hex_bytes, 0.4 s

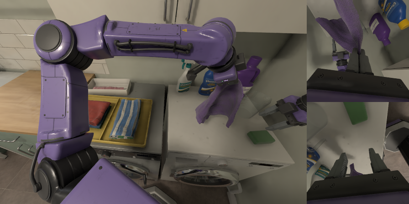R 486 394 267, -19 96 19, -10 18 -98, 56. L 273 220 319, 70 65 28, 9 -47 88, 7. Base. Head 32 46. Camera 572, 0 72 69, 100 0 0

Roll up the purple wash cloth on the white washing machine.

800800800800800800663800800800800800800EC2800800800800800
